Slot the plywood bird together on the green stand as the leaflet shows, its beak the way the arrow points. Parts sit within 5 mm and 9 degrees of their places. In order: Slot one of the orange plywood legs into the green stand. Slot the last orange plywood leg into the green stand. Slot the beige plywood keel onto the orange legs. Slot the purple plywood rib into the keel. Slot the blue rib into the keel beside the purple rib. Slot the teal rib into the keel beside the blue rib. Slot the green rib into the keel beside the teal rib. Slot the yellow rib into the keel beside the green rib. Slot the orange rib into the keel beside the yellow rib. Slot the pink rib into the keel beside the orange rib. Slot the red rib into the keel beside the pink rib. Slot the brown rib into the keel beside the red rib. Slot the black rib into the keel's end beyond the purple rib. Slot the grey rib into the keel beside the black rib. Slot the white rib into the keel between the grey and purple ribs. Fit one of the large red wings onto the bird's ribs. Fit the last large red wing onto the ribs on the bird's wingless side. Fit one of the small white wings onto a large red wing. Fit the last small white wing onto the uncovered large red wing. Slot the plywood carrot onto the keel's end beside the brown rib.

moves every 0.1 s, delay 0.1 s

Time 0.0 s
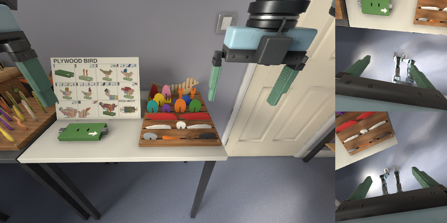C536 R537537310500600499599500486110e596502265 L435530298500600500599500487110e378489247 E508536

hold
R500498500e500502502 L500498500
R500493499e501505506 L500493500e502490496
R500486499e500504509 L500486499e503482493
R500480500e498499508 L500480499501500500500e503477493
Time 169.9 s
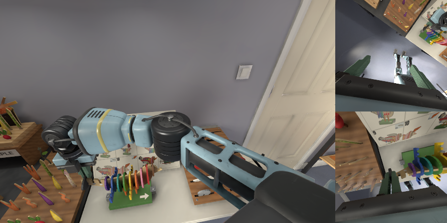C532 R424617322499600501599501515005e501557312 L399537252500600500588500548110e387493176 E472532

hold
hold
hold
R500500500500499500510
R500500500500499500505
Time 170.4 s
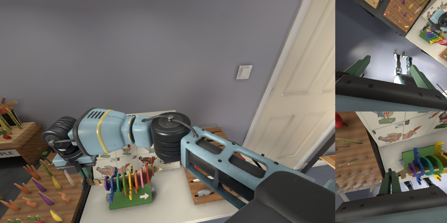C532 R424618322499600501599501515005e501557312 L399537252500600500588500548110e387493176 E472532

R500500500500500500500
hold
R500495500
R500486500
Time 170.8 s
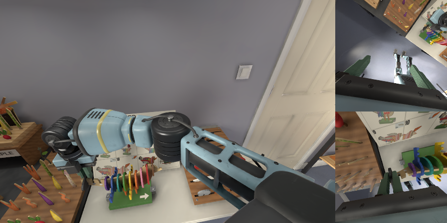C532 R424617322499600500599501516010e501557312 L399537252500600500588500548110e387493176 E472532

R500478500
R501474500
R508472499500504500500
R519470497500510500500
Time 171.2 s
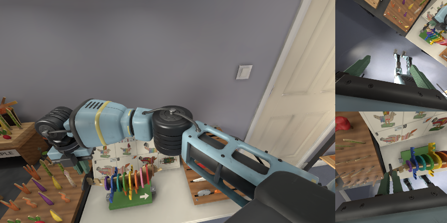C532 R425608322499600501599501515010e501552313 L399537252500600500588500548110e387493176 E472532

R529474495500515500500
R535484493500517500500
R537493492499518499518
R538497492499519499500
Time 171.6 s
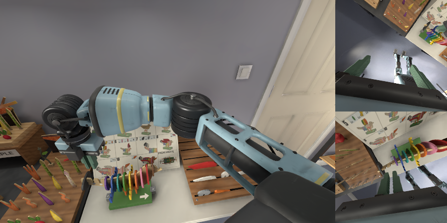C532 R437599320499600501600501493010e512547322 L399537252500600500588500548110e387493176 E472532

R539500493500519500500
R540501495500519500500
R542502497499519499500
R544503498499519499500
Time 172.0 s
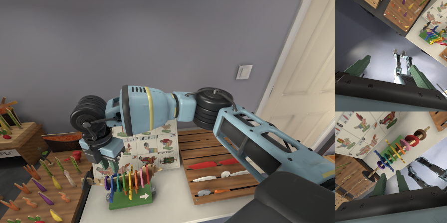C532 R455598317500600501594501465028e528547330 L399537252500600500588500548110e387493176 E472532

R546504499499519500500e543499510
R548504500499519500500
R550504502500519499500
R552506504500519499500
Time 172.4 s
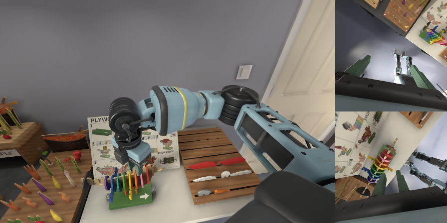C532 R475600317500600500580500440028e547547334 L399537252500600500588500548110e387493176 E472532

R553506505499519499500
R554506505499518500500
R555506505500518500500
R555506506500519499500
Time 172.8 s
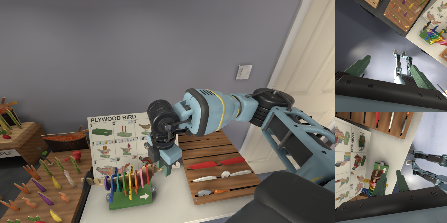C532 R498602319500600500560500420028e571549334 L399537252500600500588500548110e387493176 E472532

R554508506500519499500e556501481
R553512506500518499500e554501477
R551519505499517500500
R547527505499516500500
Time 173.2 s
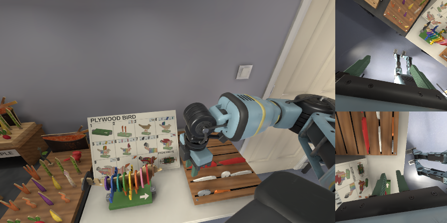C532 R522606321501600500535500406028e596550325 L399537252500600500588500548110e387493176 E472532

R539536504500513499500
R529543503500510499500
R520544503500507500500
R512541502500504500500
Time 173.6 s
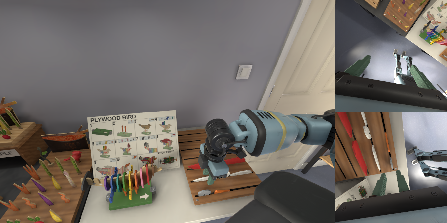C532 R537623322501600499517499401028e611554315 L399536252500600500588500548110e387493176 E472532

R505533501
R501524500
R500516500
R500509500
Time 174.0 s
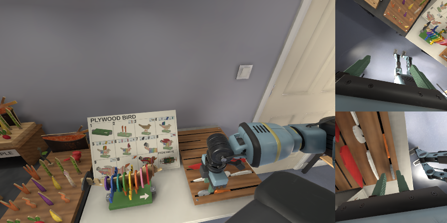C532 R540636323501600499515499401028e612559313 L399536252500600500588500548110e387493176 E472532

R500504500
hold
R500501500
hold
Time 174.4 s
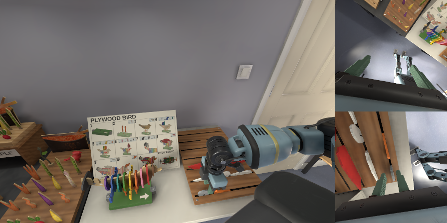C532 R540638323501600499515499401028e612560313 L399537252500600500588500548110e387493176 E472532

hold
hold
R501505499
R502511499e500500500
R502515499e499501501
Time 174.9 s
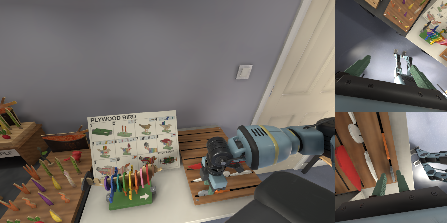C532 R540639322501600499515499401028e612560313 L399537252500600500588500548110e387493176 E472532

R501514500e498502502
R501512499
R500506501
R500504500500500501500
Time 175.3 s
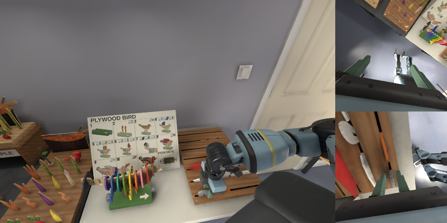C532 R541645322501600499515499401028e611561314 L399537252500600500588501548110e387493176 E472532

hold
hold
hold
R500500500500500500472
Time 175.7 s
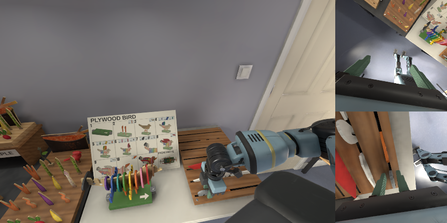C532 R541646322500600499515499401028e611561314 L399537252500600500588500548110e387493176 E472532

hold
hold
hold
hold
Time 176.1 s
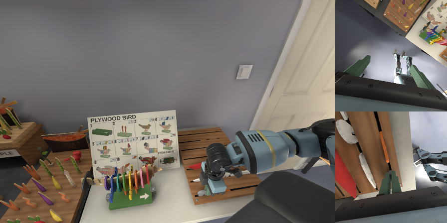C532 R541646322500600499515499401005e611561314 L399537252500600500588500548110e387493176 E472532

hold
R500497500
R500492500
R500486500
R499483500
R496476500500499500500
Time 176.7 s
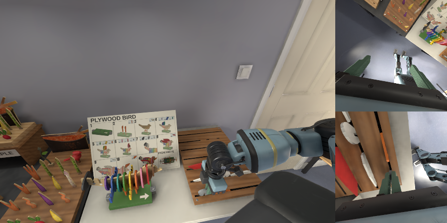C532 R541642322500600499515499401005e612560313 L399537252500600500588500548110e387493176 E472532

R492467499500497499500
R482460498500493499500
R470459497500489500500
R461462496500486500500e468491525
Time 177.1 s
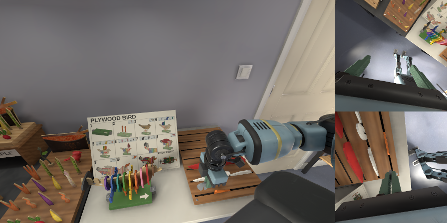C532 R536629322500600499520499402005e611557315 L399537252500600500588500548110e387493176 E472532

R455467495500485500500e459490528
R451473495500483500500e452491528
R449476495500482500500
R448478495500482500500
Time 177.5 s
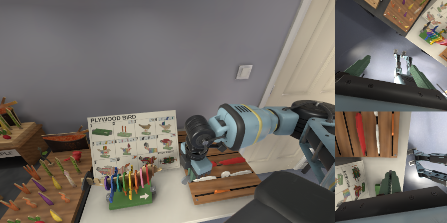C532 R518614320500600500542500409005e594553326 L399537252499600500588501548110e387493176 E472532

R448479495500482500500
R448480494500481500500
R448479495500481501500
R448480495500481501500e448488504
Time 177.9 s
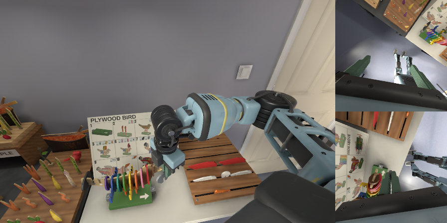C532 R495605318501600500566499425005e570550334 L399537252499600500588501548110e387493176 E472532

R450482497500481500500e449488500
R452485498500481500500e452491497
R453487500500481501500e455493494
R455490501500481501500
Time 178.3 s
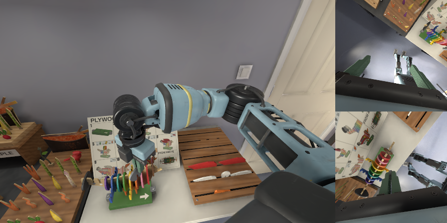C532 R473597316501600500585499447005e547545334 L399537252499600500588501548110e388493176 E472532

R456490503501482501500
R459494505501482501500
R461496507501481500500
R462499508500481500500
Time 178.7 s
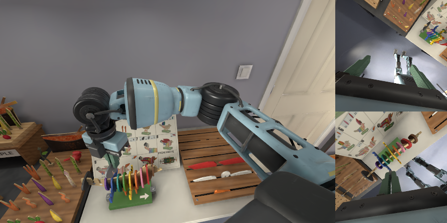C532 R454593318500600500596500472005e529543330 L399537252500600500588501548110e387493176 E472532

R463502508500481501500
R465508509500481501500
R468514509501482500500
R474519507501486500500
